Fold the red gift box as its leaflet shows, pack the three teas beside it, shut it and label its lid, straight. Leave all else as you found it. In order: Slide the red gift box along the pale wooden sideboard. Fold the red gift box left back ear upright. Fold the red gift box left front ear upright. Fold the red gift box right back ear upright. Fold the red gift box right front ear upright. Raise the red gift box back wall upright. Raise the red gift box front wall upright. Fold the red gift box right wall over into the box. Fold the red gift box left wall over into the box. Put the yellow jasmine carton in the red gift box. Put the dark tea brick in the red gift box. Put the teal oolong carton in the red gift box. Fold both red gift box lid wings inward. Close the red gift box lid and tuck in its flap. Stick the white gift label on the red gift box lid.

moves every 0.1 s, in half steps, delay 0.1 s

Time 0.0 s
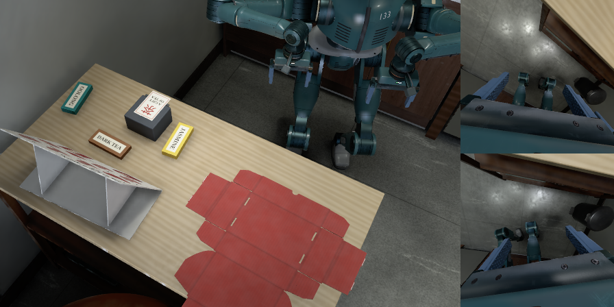C555 R555798532500600500401500511110e495755576 L627781494500600500401500511110e696737524

hold
R500496500 L500496500
R500490500e500490500 L500488500e500490500
R500478500e500476500 L500478500e500476500
R500468500e500464500 L500468500e500464500
R500458500e500458500 L500460500e500458500
R500448500e500454500 L500448500e499454502
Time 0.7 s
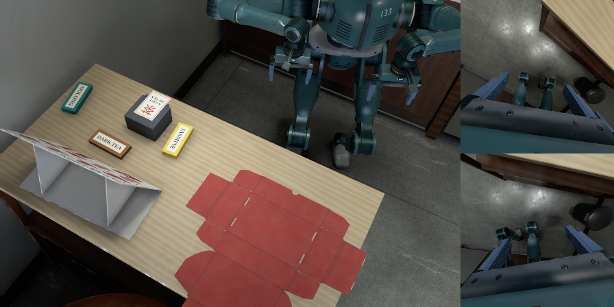C555 R555792532500600500401500511110e495749576 L627776494500600500401500511110e696730524

R500446500e501454498 L500446500e499454502
R500452500e501456498 L500452500e500456500
R500456500e500456500 L500456500e500456500
R500456500e500456500 L500456500e500456500
R500458500e500456500 L500458500e500458500
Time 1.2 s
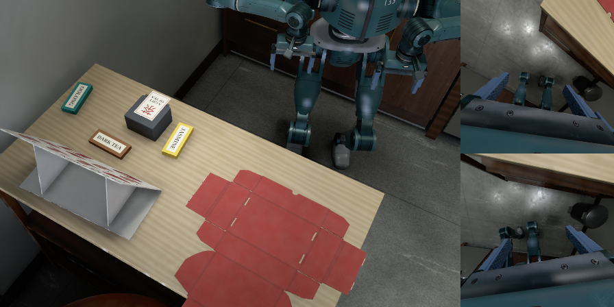C555 R555781532500600500401500511110e495739576 L627764494500600500401500511110e695720524

R500458500e500458500 L500458500e500458500
R500460500e500458500 L500460500e500458500
R500458500e500458500 L500458500e500458500
R500460500e500458500 L500460500e500458500
R500458500e500458500 L500458500e500458500
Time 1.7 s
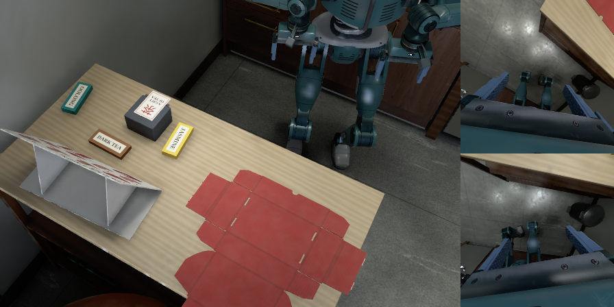C555 R555769532500600500401500511110e495728576 L627753494500600500401500511110e695709524

R500458500e500458500 L500458500e500458500
R500458500e500458500 L500458500e500458500
R500460500e500460500 L500460500e500458500
R500460500e500460500 L500458500e500458500
R500460500e500458500 L500458500e500460500
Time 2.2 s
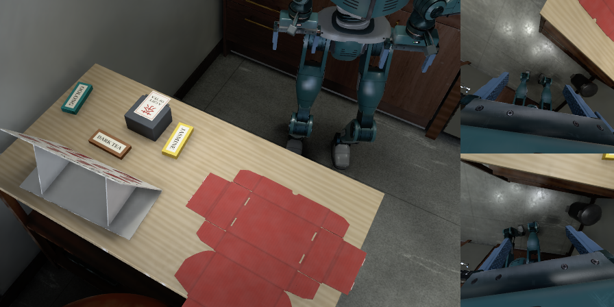C555 R555758532500600500401500511110e495717576 L627742494500600500401500511110e695698524

R500460500e500460500 L500460500e500460500
R500460500e500460500 L500462500e500460500
R500464500e500462500 L500464500e501462498
R500472500e499464502 L500472500e502464497
R500484500e499476502 L500484500e502476497
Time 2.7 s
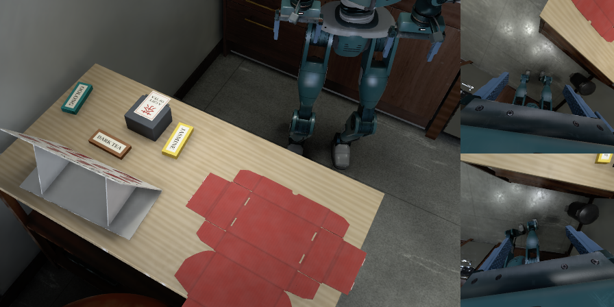C555 R555748532500600500401500511110e495706576 L627732494500600500401500511110e695688524

L500494500
R500498500
hold
hold
hold
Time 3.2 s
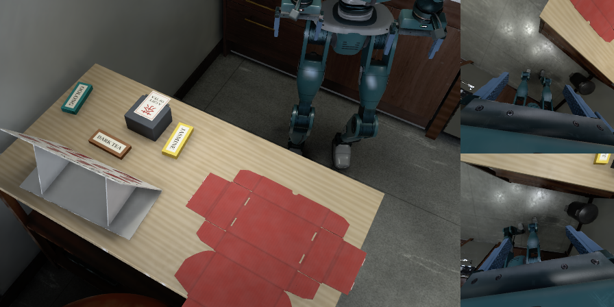C555 R555746532500600500401500511110e495703576 L627730494500600500401500511110e696685524

B501499500
B503496499
B508491497
B514486494
B519480492
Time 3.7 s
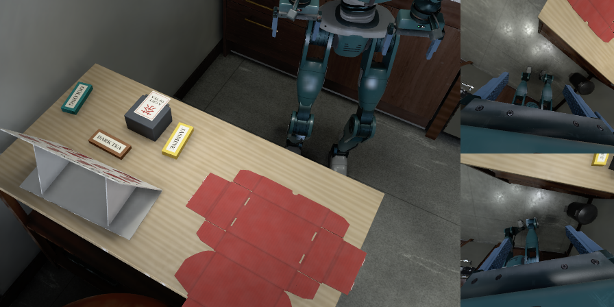C555 R552746531500600500401500511110e493703575 L624729493499600500401500511110e694685522

B524475491
B527470490
B530467488
B533464487
B535463487
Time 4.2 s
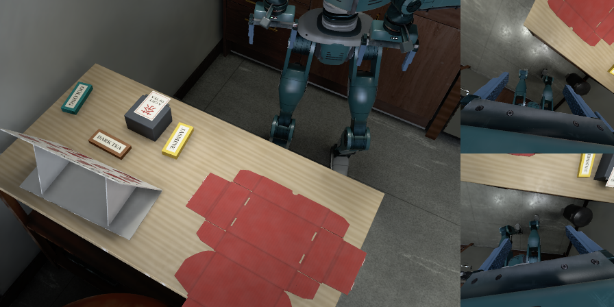C555 R533746522500600500401500515110e477703569 L603730481500600500401500515110e676685509

B535462486
B535462486
B534463487
B533465488
B530468488
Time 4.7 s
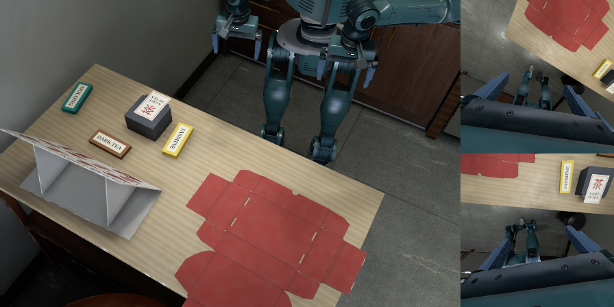C555 R504746510500600500402500520110e449703559 L573730465500600500402500520110e644685488

B526471489
B522475491
B518480493
B514486495
B508492497
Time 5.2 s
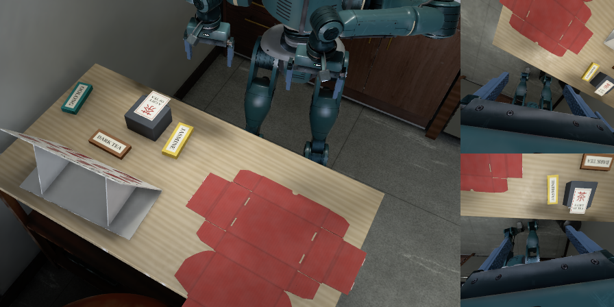C555 R488746504500600500403500523110e435703555 L555730457500600500403500523110e627685478

hold
hold
hold
hold
hold
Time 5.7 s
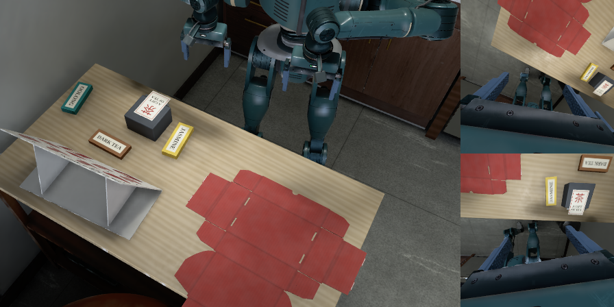C555 R487746504500600500403500523110e434703555 L554730457500600500403500524110e626685477

hold
L496502502501498503500
L489506502503496507500
L478512505509492513500
L467516507513488517500
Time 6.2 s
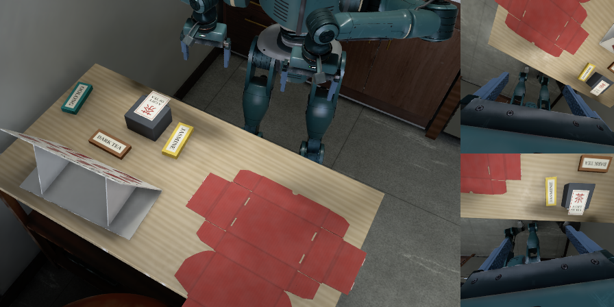C555 R487746504500600500403500523110e434703555 L552731458495600502402495521110e626686476

L458520511515484524500
L448520514521480530500
L438518515527474536500e509534487
L430514513532468539500e509538487
L426508512538462541500e510544485
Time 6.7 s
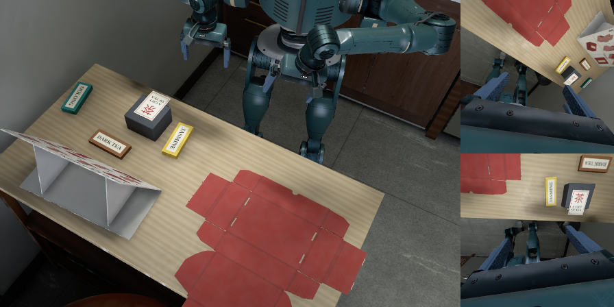C555 R487746504500600500403500523110e434703555 L539735461470594516405469500110e627693474

L424500508546456543500e512554484
L422490500554450546500e514558485
L425482488560446548500
L433474471567442547500
L444472455574438544500
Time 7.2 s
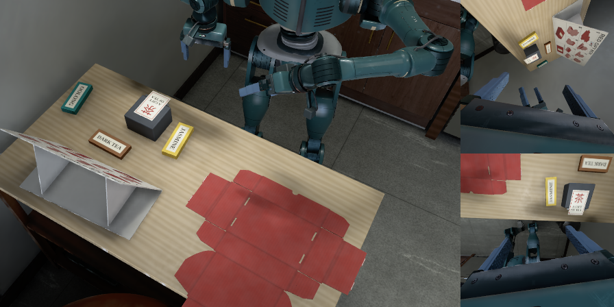C555 R487746504500600500403500523110e434703555 L520733460427562530434450444110e629706470

L456472432581434544500
L473478412585432545500
L493490391591430544500
L516506375594428543500
L538524363596428542500
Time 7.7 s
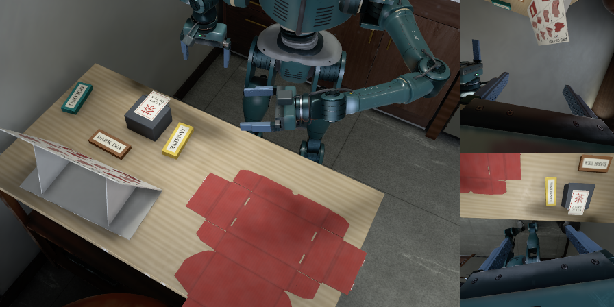C555 R487746504500600500403500523110e434703555 L513729435400508496504509401110e635729470

L556542356597428545500
L572552354598428548500
L582556353599428553500
L589558357602428560500
L589568372603430565500
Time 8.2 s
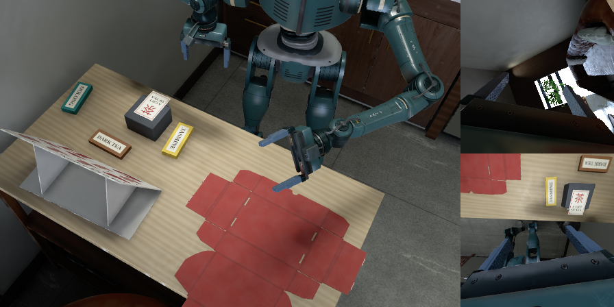C555 R487746504500600500403500523110e434703555 L529741402419496441531583453110e638743473

L586584391605432567500
L579606417606434568500
L570624450603436565500
L560638481599442561500
L553644506596446554500e466540516
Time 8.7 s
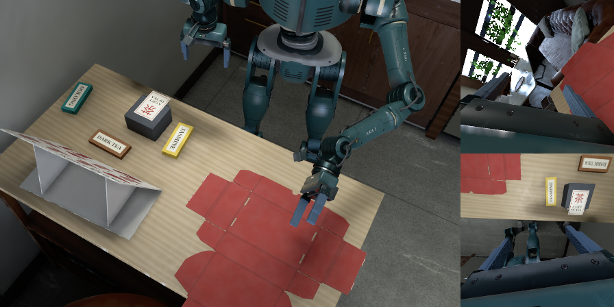C555 R487746504500600500403500523110e434703555 L552771380462539416468579551110e628757477

L546640525589448547500
L542632538580450542500
L538618545570452535500
L532598546558460528500
L522576540546468520500
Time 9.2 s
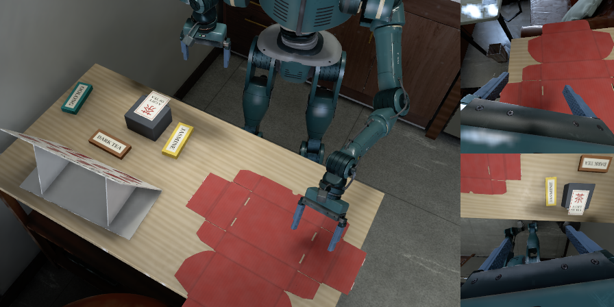C555 R487746504500600500403500523110e434703555 L562803390472577443422517561110e623765481

L518554531535476515500
L512536522522484510500
L506518513511492505500
hold
hold
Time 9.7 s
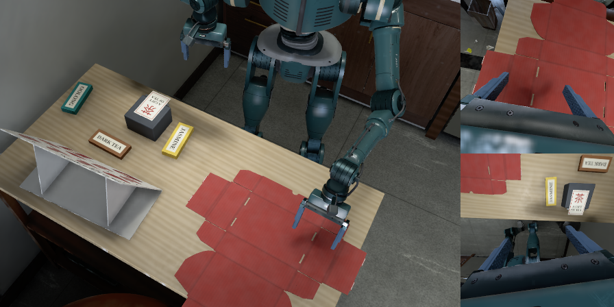C555 R487746504500600500403500523110e434703555 L565812395473585454414500551110e622767482

hold
R503500499
R507502497500504496500
R514504492501510491500
R523508486501514487500
R533510481502520482500
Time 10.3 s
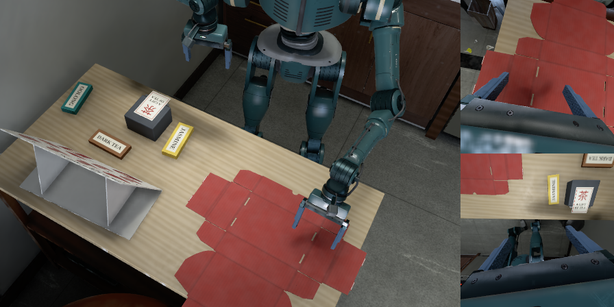C555 R490747503506600501404505529110e434704553 L565812395473585454414500551110e622767482

R544510476502526478500
R552510471504532472500
R560510465507538467500
R568508460512546463500
R574506455516552460500
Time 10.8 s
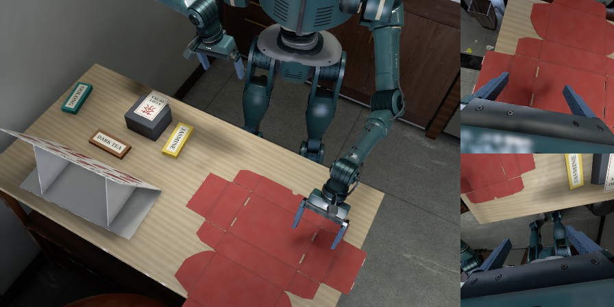C555 R504749495531595501422525558110e435706547 L565812395473585454414500551110e622767482

R578504448521556456500
R583500441526562452500
R581496433532568447500
R580494423538572444500
R574494414546576442500
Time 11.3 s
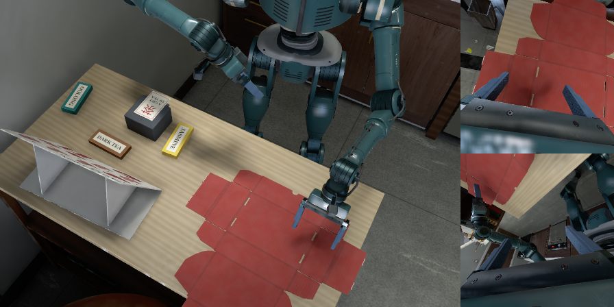C555 R525749478568573494480526595110e438712538 L565812395473585454414500551110e622767482

R567494405554578437500
R555496395561580434500e518552464 Le501500498
R541500386567582431500e520556465
R526510381571582429500e524560466
R509522378574584424500e527564469
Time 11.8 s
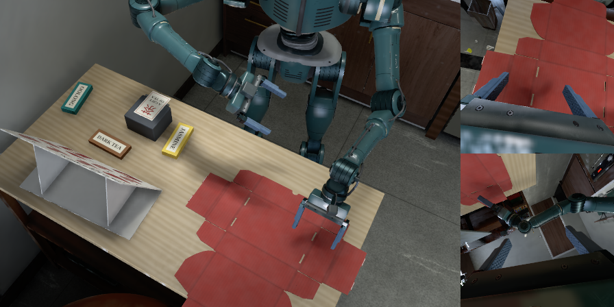C555 R538748451587536467546461580110e444725527 L565812395473585454414500551110e622768482

R491538376577584421500e530566472
R480550376578584415500e533568474
R481544381576580406500
R490530392569576399500
R495530407565574397500
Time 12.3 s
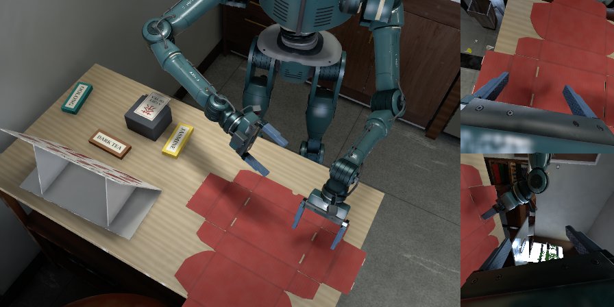C555 R535757422569513429524403506110e451739521 L565812395473585454414500551110e622767482

R488548421566574400500
R473566435566574404500
R453574447562574414500
R443580463560572424500
R442588482561570434500
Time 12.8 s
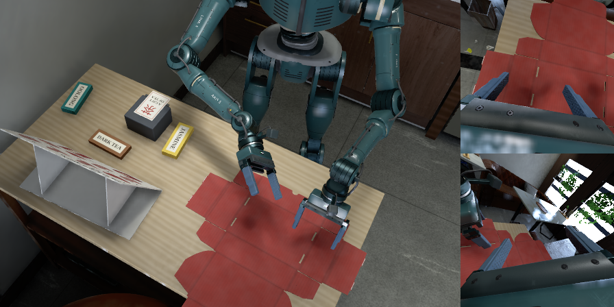C555 R528772404524522405434432468110e469758516 L565812395473585454414500551110e622767482

R447596504559568440500
R446594518557566448500
R441586529551562457500
R440572535549560465500
R445562541545556470500
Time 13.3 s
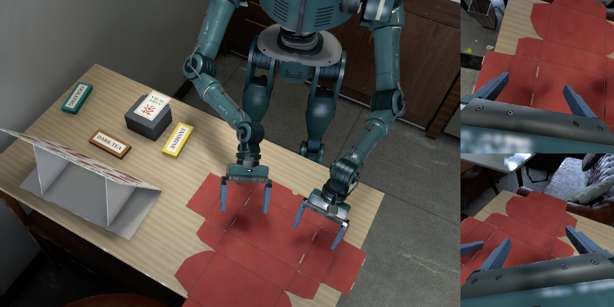C555 R513795407492564423401485498110e481765514 L565812395473585454414500551110e622767482

R458552544540550474500
R469548549537544479500
R481542549533540481500
R487534546531534484500
R492526542527528487500
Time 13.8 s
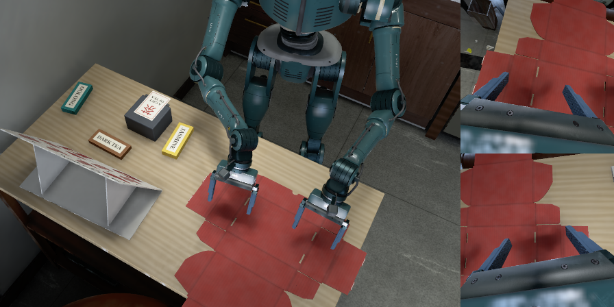C555 R504808418483588456407500536110e486766512 L565812395473585454414500551110e622767482

R495520535521522490500
R497514527516516494500
R500510519510510495500
R501504510507506497500
hold
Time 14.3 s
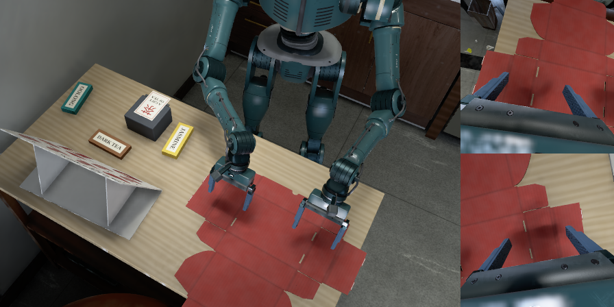C555 R503812426484595473414500551110e488766511 L565812395473585454414500551110e622767482

hold
R503536507504502498493 L508538503505502496493
R507572512508502495490 L515574507509502494490
R506582513509502496500 L515584507509502494500
R505564508507502497500 L511566505507502497500
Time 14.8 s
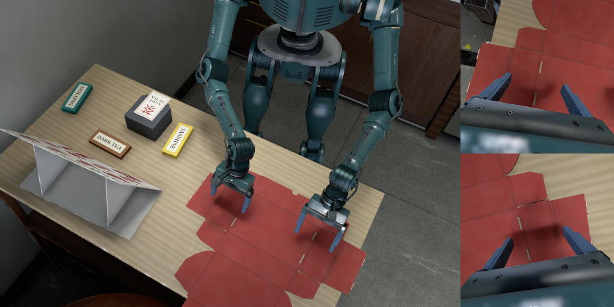C555 R504823428486597478415500552100e492767512 L567823396475588459415500552100e620768483

R504548505 L505548503504502498500
R501536503 L502536501
R499526502 L500520500
hold
hold
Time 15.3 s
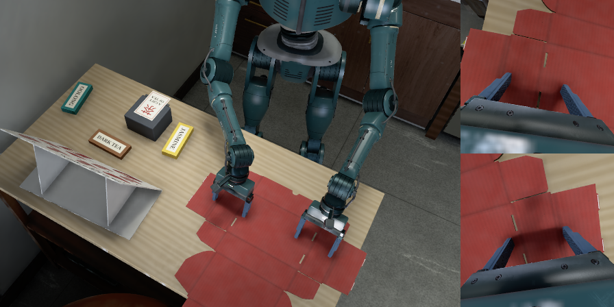C555 R505828428488597478415501553099e494768512 L568830397475588460415501553100e617768483

R492524523504496500500 L497512534507496497500
R484524544504492500500 L496512569512492496500
R476522560506490502500 L496512592515488495500
R473522566506490502500 L495514597515488495500
R474520564507488500500 L495514594515488495500
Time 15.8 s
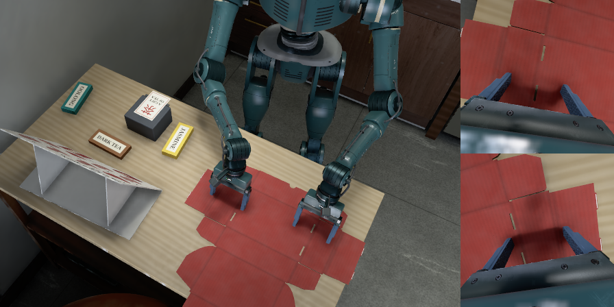C555 R502828436489597477412501547100e485774520 L567830412481591463412501548100e625776490

R474520564507488500500 L495514594518488495500
R475518562507490500500e454518546 L494514596519488496500
R475518562507490500500 L494514596519488496500
R475516562507488500500 L495516597519488496500
R476514563507488500500 L495516597519486496500
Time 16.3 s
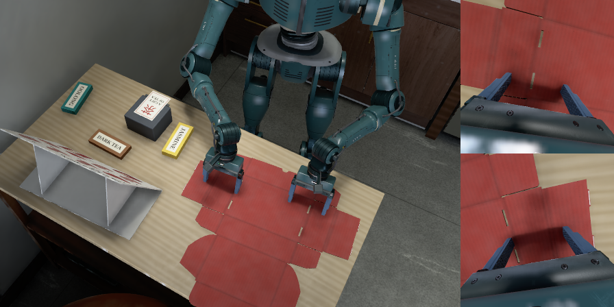C555 R498828448492597478408501538100e476778529 L566830432488595470408501540100e628781496

R476514563507490500500 L494516598519486496500
R478512557504490500500 L495516594517488496500
R484512540504492500500 L498516563514492497500
L500514531
hold
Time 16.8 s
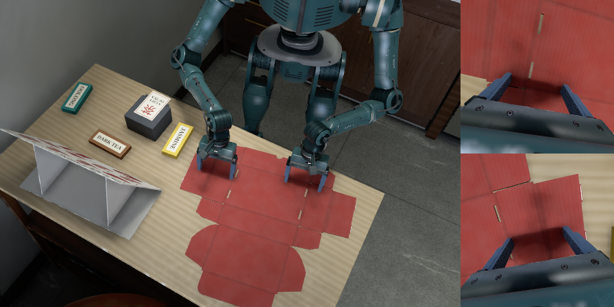C555 R493828460494597478405501530100e467780540 L565830450494597478405501531100e629786504

hold
R509490496 L501488506504500500460
R527470484 L503464499504500500460
R552468462503500499500 L508460472499498502460
R569484451 L515476450496496502460
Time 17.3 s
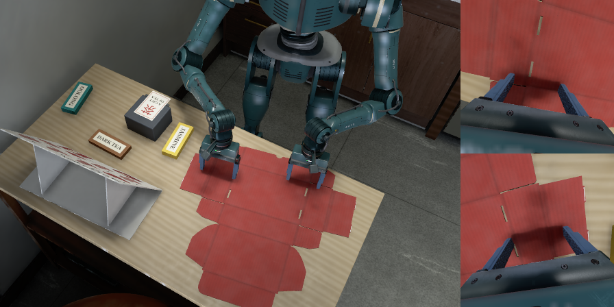C555 R497824458494598480405500530100e469780538 L565825450494598480405501532084e629786503

R578498445504500500500 L519492436496496502460
R579498443 L520496432494496501460
R578498445 L521498430494496501460
R572502451501500498500 L519498429494496501460
R554514463 L519498429494496501460
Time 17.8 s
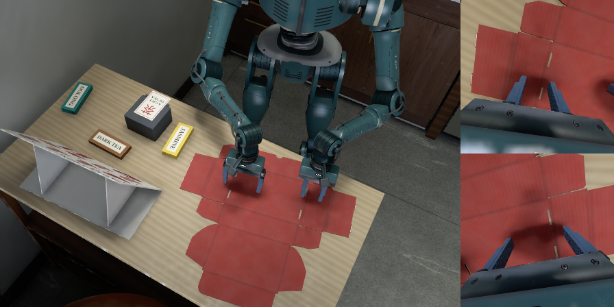C555 R518824442494598483405500531100e489775519 L571823431493597475404501528035e628781495

R534526477500500500508 L519498429493496503465
R514532490 L519498429493496503500
R504528498 L518498431494496501500
R500518500 L518498431494496501500
L521500430494498501500
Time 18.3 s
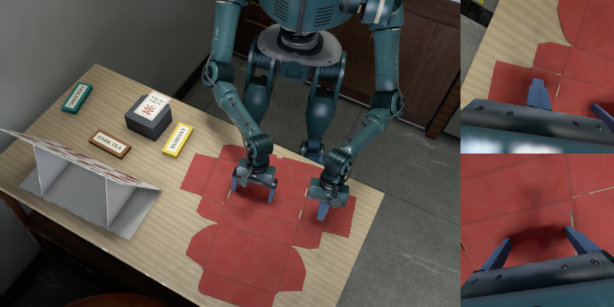C555 R523828439495598482405501531108e495774516 L575823413493595471403500524000e624775489

L521502430493498500500
L516506437494496501500
L511520457
L507534474497498501500
L502538489
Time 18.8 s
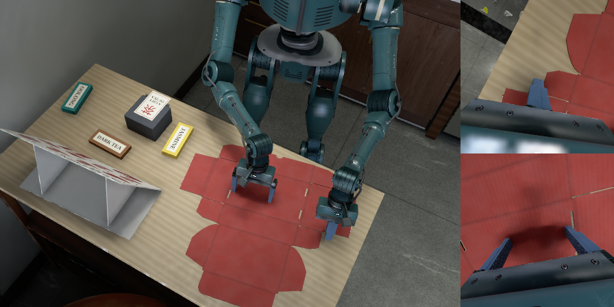C555 R523828439495598483405501531108e495774516 L579827400492594467403500522000e619769484

L500532496
L501524498
hold
hold
L491504499
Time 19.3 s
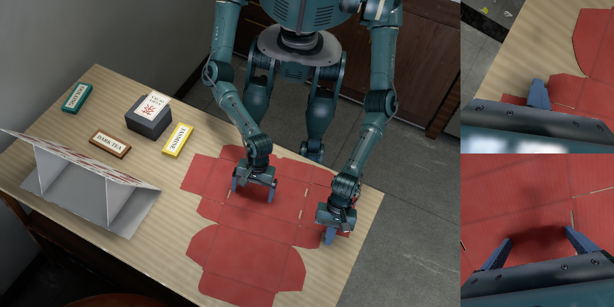C555 R523828439495598482405501531108e495774516 L579830400492594466403500522000e618769484

L485500502
L479498503
L486496500
L491492499501502503500
L494486498502504508500
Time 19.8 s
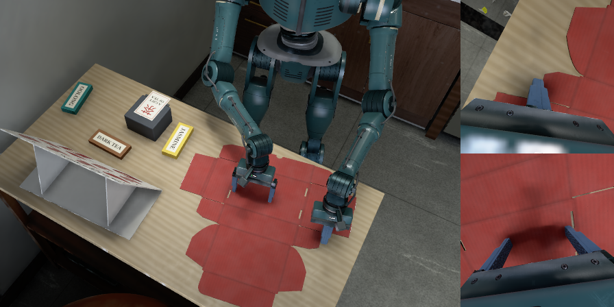C555 R523828439495598483405501531108e495774516 L576829400492594466403500523000e616769484

L493476500503506514500
L490468501504506517500
L483462504505506515500e519494496
L475460506502504511500
L463462510
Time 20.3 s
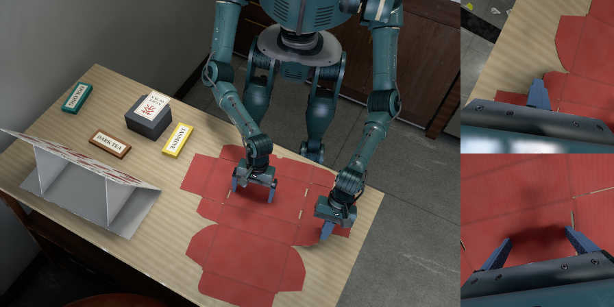C555 R523828439495598483405501531108e495774516 L574822401481593470404489527000e620769483

L453468515501500503500
L440480519502502504500
L432496521
L428514523502502504500
L428530523502502504500
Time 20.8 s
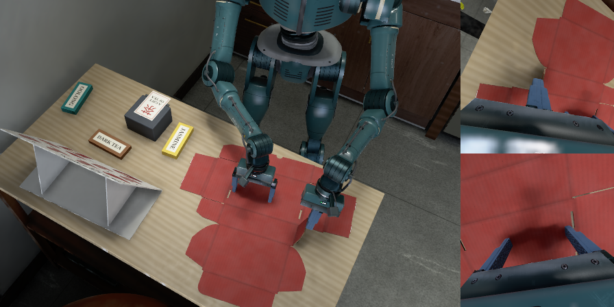C555 R523828439495598482405501531108e495774516 L561814405478593470405486528000e617768483

L439530518
L447538516
L459546512502500501500
L474546507
L485542505
